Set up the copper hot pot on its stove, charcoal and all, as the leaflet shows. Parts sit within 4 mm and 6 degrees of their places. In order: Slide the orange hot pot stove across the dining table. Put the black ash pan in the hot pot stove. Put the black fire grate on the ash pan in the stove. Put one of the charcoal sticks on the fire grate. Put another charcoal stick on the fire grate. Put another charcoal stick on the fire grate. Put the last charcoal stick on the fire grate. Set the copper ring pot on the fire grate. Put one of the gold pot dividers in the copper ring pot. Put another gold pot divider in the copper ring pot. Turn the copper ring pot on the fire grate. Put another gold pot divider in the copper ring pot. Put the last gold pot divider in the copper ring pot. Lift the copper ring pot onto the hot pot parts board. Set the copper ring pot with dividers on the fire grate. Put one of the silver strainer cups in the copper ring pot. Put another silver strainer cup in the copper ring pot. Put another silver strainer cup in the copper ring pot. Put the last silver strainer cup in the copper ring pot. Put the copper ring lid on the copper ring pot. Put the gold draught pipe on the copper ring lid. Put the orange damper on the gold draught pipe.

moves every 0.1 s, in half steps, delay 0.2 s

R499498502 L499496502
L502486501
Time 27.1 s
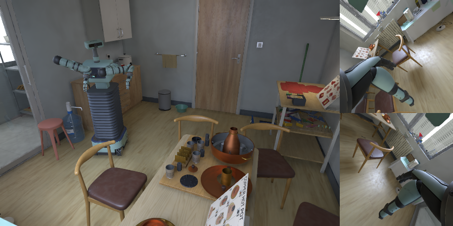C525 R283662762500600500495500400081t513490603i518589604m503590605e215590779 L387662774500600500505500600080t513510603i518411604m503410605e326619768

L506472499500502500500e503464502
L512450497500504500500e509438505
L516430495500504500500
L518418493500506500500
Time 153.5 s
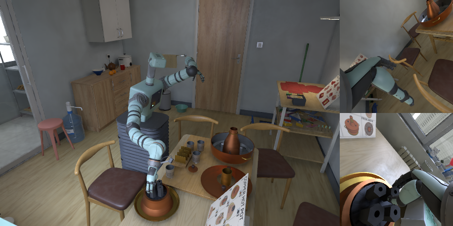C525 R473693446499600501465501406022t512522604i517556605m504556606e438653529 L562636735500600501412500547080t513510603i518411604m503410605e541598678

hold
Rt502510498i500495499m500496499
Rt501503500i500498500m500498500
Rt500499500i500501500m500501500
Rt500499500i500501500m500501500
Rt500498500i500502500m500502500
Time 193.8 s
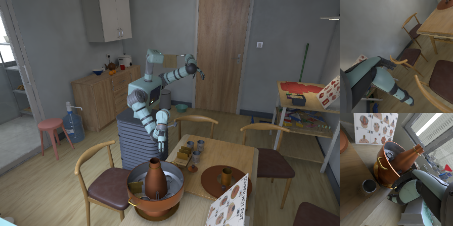C525 R489678512500600498479498402016t512525604i518554605m504554605e472691578 L563630735500600500412500547080t513510603i518411604m503410605e539593678

R583528567501516498500
R578530568501516498500e524496551
R567534564503514500500e509500537
R551538555503512500500e499506524
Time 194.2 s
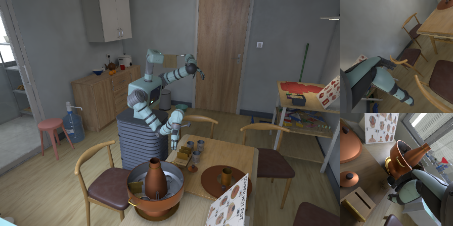C525 R508685527499600499467499406016t512525604i518554605m504554605e478690591 L563630735500600500412500547080t513510603i518411604m503410605e539593678

R529540535501508498500e487512510
R509538515e480516497
R501522506e485508493
hold
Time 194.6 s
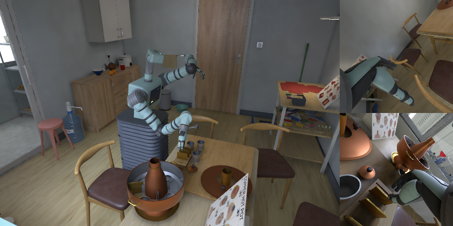C525 R516694535499600499461499408016t512525604i518554605m504554605e476693594 L563630735500600500412500547080t513510603i518411604m503410605e539593678

R498496499501500498500
hold
R498498499
R497506498
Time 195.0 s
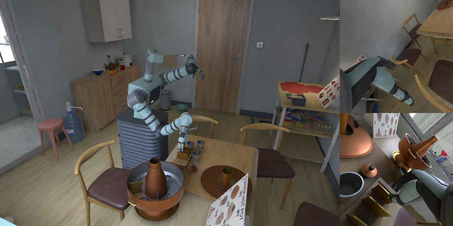C525 R516695535500600500461500408016t512525604i518554605m504554605e475693594 L563630735500600500412500547080t513510603i518411604m503410605e539593678

R496516495
R498524496
R498528499
R497524500
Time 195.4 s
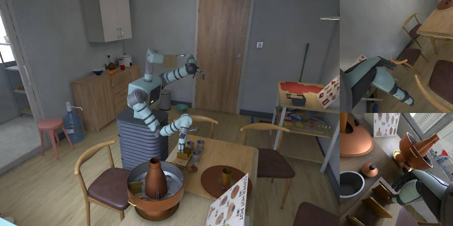C525 R516699535500600500461500408016t512525604i518554605m504554605e473694593 L563630735500600500412500547080t513510603i518411604m503410605e539593678

R497518500
R498508499
hold
R497498500
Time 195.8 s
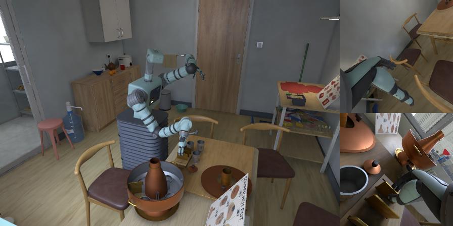C525 R516703535500600500461500408016t512525604i518554605m504554605e471696593 L563630735500600500412500547080t513510603i518411604m503410605e539593678

hold
hold
hold
R498498499
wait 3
Rt500505500i499495500m500495500
hold
Rt500505500i500495500m499495500
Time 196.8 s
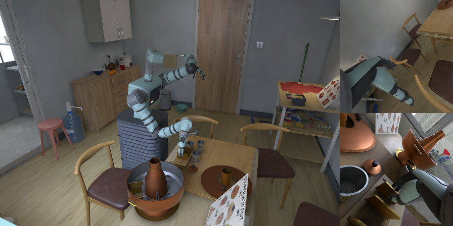C525 R516703534500600500461500408014t512526604i518553605m504553605e470696592 L563630735500600500412500547080t513510603i518411604m503410605e539593678

Rt500505500i500495500m499495500
Rt500504500i500495500m500495500
Rt500504500i500494500m500494500
Rt500501500i500496500m500499500
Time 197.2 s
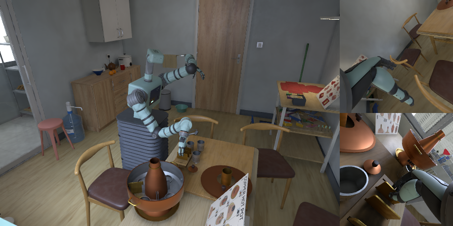C525 R516703534500600500461500408002t513532605i518547606m503546606e470696592 L563630735500600500412500547080t513510603i518411604m503410605e539593678

Rt501506498i500497498m500499499
Rt501512495i499494496m500497497
Rt502515494i499493496m501496497
Rt501513495
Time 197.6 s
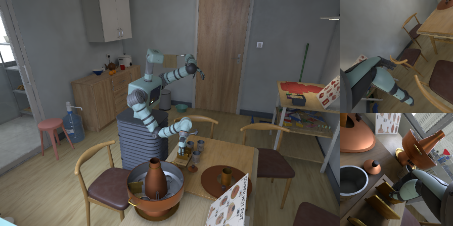C525 R516703534500600500461500408000t513533604i518545605m503545605e470696592 L563630735500600500412500547080t513510603i518411604m503410605e539593678

R497484500i500491496m501495498
R497464500m500495498
R497438500i499491497
R498414499e545468494
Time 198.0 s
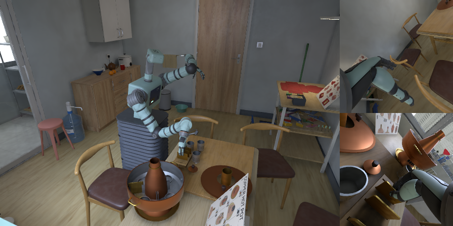C525 R516701534500600500461500408000t513534604i518545605m504545605e472695593 L563630735500600500412500547080t513510603i518411604m503410605e539593678

R500400497501498498500e554458489
R497400490
R494414472500494500500
R489434446499488502500e527460458
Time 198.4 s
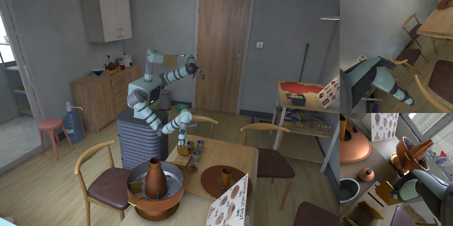C525 R516680533501600501462501407000t513534604i517545605m503545605e483686592 L563630735500600500412500547080t513510603i518411604m503410605e539593678

R483450421499484502500e511466440
R481456407498480499500e496470421
R480460401498480499500e486468413
R479460400498480499500e482464415
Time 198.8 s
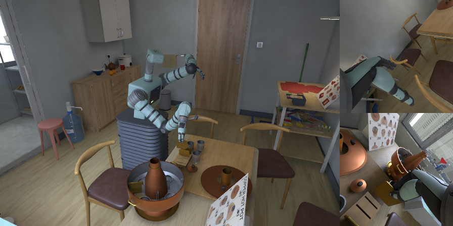C525 R513669520500600501471501404000t513534604i517545605m503545605e487678579 L563630735500600500412500547080t513510603i518411604m503410605e539593678

R480462398498478499500
R480464398498478499500
R479466400498478499500
R480466398497478498500
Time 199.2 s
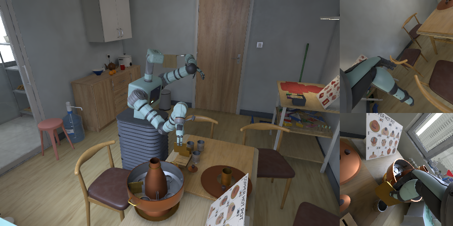C525 R509660495500600501489501401000t513534604i517545605m503545605e482668560 L563630735500600500412500547080t513510603i518411604m503410605e539593678

R478468397497478498500e441444419
R480468398497478498500e439434425
R481472404497480498500
R480478411497480498500
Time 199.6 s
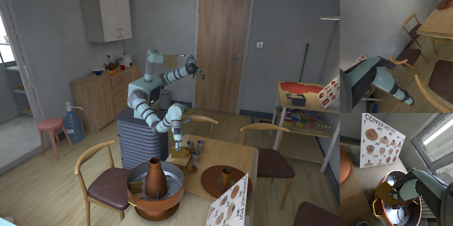C525 R505654472499600501505501400000t513534604i517545605m503545605e471655543 L562630735500600500412500547080t513510603i518411604m503410605e539593678

R483498431497484498500
R489526459497492498500
R493544482
R496546495498498499500
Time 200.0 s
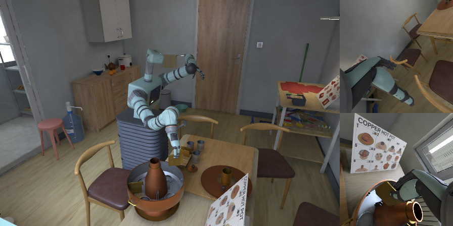C525 R503653458500600501516501401000t513534604i517545605m503545605e464643536 L562629735500600500412500547080t513510603i518411604m503410605e539593678

R499534502
hold
hold
hold
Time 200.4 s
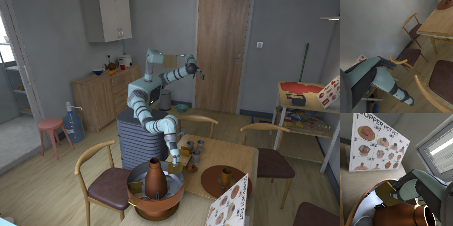C525 R502662456500600501517501401000t513534604i517545605m503545605e462648536 L562629734500600500412500547080t513510603i518411604m503410605e539593678

hold
hold
R498496506
hold
hold
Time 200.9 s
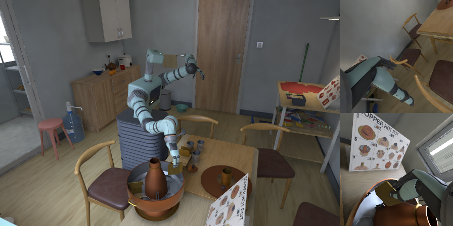C525 R502663456500600501517500401000t513534604i517545605m503545605e462648536 L562629734500600500412500547080t513510603i518411604m503410605e539593678

R499494504
hold
R499496504497500500500
R498500506492498501500
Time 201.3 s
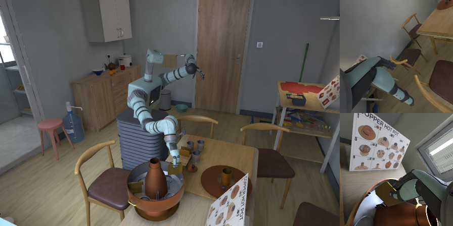C525 R502662456500600500517500401000t513534604i517545605m503545605e462648536 L562629735500600500412500547080t513510603i518411604m503410605e539593678

R498506509487496500500
R498518509490496500500
R498528506494498501500
R499534504
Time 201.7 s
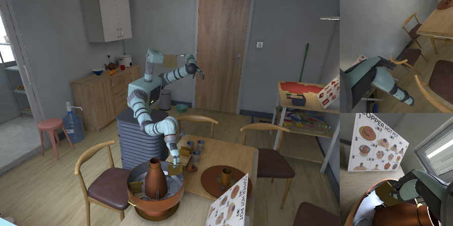C525 R502665457500600493519494402000t513534604i517545605m503545605e460655537 L562630735500600500412500547080t513510603i518411604m503410605e539593678

R499538504
R498540503
R498542503
R499540504
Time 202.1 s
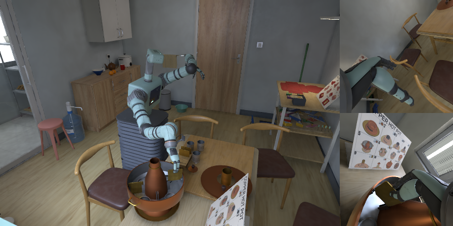C525 R502676457500600493519493402000t513534604i517545605m503545605e458660539 L562630735500600500412500547080t513510603i518411604m503410605e539593678

R498536503
R498528503
R499520504
R499508504
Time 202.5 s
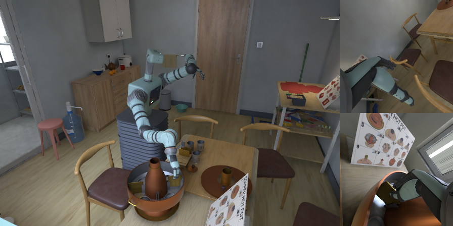C525 R502684457499600493519493402000t513534604i517545605m503545605e456664540 L562629734500600500412500547080t513510603i518411604m503410605e539593678

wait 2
Rt501509497i500493497m500497499
R498494503t500503499i500498499m500499499
Rt500499500i500501500m500501500
R500492503t500499500i500501500m500501500
R500476503t500498500i500502500m500502500
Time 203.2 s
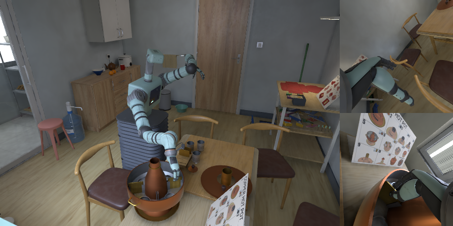C525 R502685457499600493520493402000t513533604i517546606m503546605e456665540 L562630735500600500412500547080t513510603i518411604m503410605e539593678

R498456503t500498500i500502500m500502500
R496430502500500497500t500494500i500506500m500506500
R492410501501498496500t500489500i500511500m500511500
R477404500503498487500t500484500i500515500m500515500e499462482
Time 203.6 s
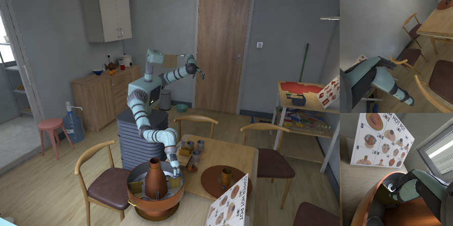C525 R502676457500600493519493402006t512530604i517549606m503549605e457661539 L562629735500600500412500547080t513510603i518411604m503410605e539593678

R462408496507498478500t500482500i500517500m500517500
R451412492510496470500t500481500i500518500m500518500
R448416492512494469500t500481500i500518500m500518500
R445430493512496469500t500485500i500514500m500514500
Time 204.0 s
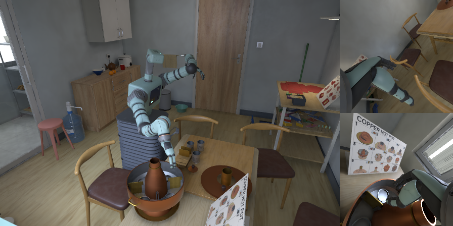C525 R495657455516599498521494402045t512511605i517569606m503569606e455654535 L562630735500600500412500547080t513510603i518411604m503410605e539593678

R445444493512496469500
R446460494512496469500
R448474492512496469500
R454488494510496470500
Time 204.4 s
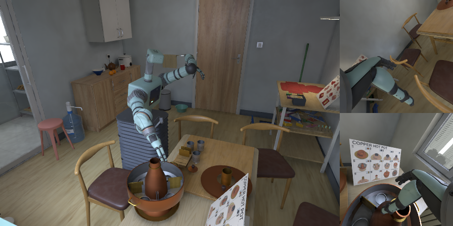C525 R483644453542590509524498403074t512496605i517583606m503582606e451647532 L562630735500600500412500547080t513510603i518411604m503410605e539593678

R462502496508498476500
R476514499505500486500
R489518501502500494500
R495512504
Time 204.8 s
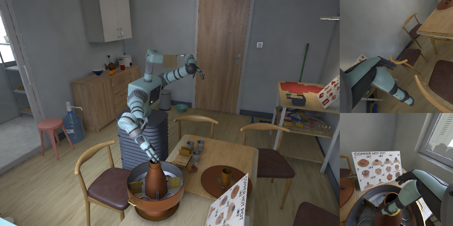C525 R477645452555582514525500403074t512496605i517583606m503582606e446647531 L562629735500600500412500547080t513510603i518411604m503410605e539593678

hold
hold
hold
R499508504
R499522504
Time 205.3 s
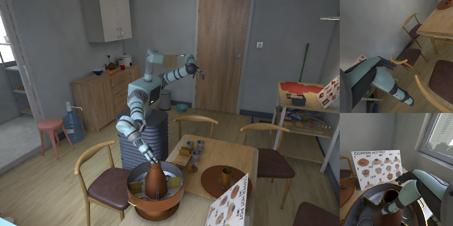C525 R476647452556582514525500403074t512496605i517583606m503582606e445648531 L562629735500600500412500547080t513510603i518411604m503410605e540593678

R500532503
R500536503
R498538503
R499536504
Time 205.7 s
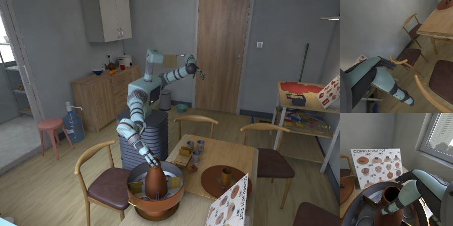C525 R476654452556582514525500403074t512496605i517583606m503582606e445653533 L562629735500600500412500547080t513510603i518411604m503410605e540593678

R499528504
R499520504
R498510503
hold
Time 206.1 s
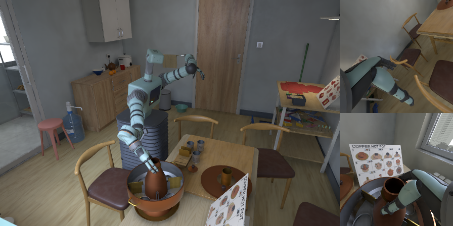C525 R476662452556582514525500403074t512496605i517583606m503582606e444658534 L562629735500600500412500547080t513510603i518411604m503410605e539593678

hold
hold
Rt500505500i500496500m500495500
Rt500511500i500491500m500490500
Rt500511500i500490500m500489500
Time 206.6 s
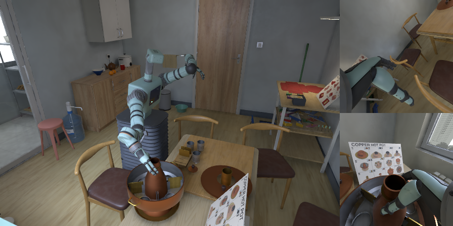C525 R476662452556582514525500403072t512497605i517581606m503581606e444658534 L562629735500600500412500547080t513510603i518411604m503410605e540593678

Rt500510500i500491500m500489500
Rt500510500i500491500m500491500
Rt500501500i500499500m500499500
Rt501514498i500494499m500495498
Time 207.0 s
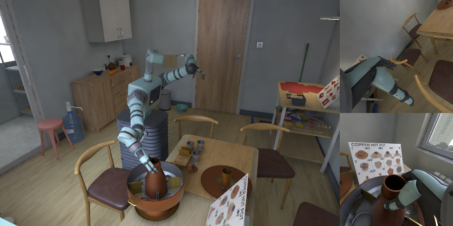C525 R476662452555582514525500403050t513509605i517570606m503572605e444658534 L562629735500600500412500547080t513510603i518411604m503410605e540593678

Rt502531493i500484497m500489497
Rt504542487i500475495m501484496
hold
R500496503500500500500t504542485i499472494m501480496
Ri499473493
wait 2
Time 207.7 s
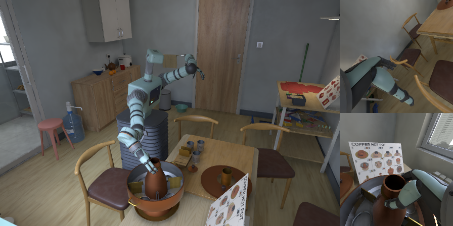C525 R476662452555582515526501403047t513510605i518568605m504571605e444658534 L562629734500600500412500547080t513510603i518411604m503410605e540593678

hold
R499492504
R499488504
R499486504498502499500
R499484504498506499500
R499478504498508499500
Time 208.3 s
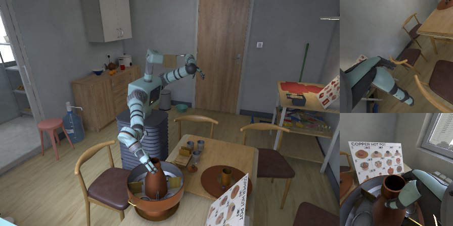C525 R476662452555582515524501403047t512510604i518568605m504571605e444658534 L562629734500600500412500547080t513510603i518411604m503410605e540593678

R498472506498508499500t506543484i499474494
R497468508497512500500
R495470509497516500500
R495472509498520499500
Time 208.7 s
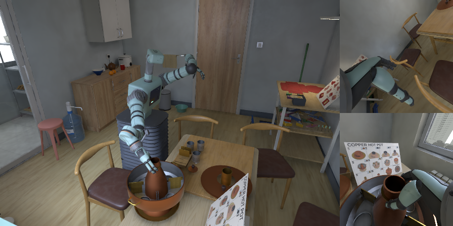C525 R477660452556582510516501401047t509510604i518568605m504571606e446659535 L563629734500600501412500547080t513510603i518411604m503410605e540593678

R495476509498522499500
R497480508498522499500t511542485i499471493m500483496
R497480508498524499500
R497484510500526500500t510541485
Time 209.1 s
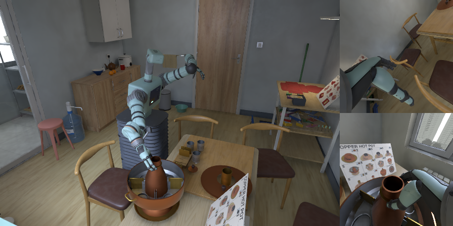C525 R477658452557582500500500400044t506512604i518572606m504566605e447663537 L563629734500600501412500547080t513510603i518411604m503410605e540593679

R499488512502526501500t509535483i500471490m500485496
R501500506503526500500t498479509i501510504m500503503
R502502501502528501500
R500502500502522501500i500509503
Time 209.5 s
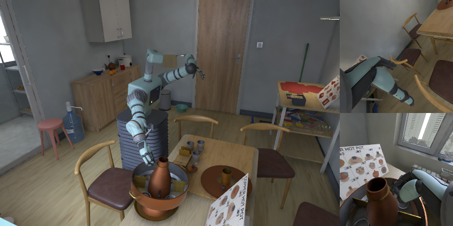C525 R476656453557582489482500402000t514542597i519549602m504550602e450665539 L562630735500600500412500547080t513510603i518411604m503410605e540593678

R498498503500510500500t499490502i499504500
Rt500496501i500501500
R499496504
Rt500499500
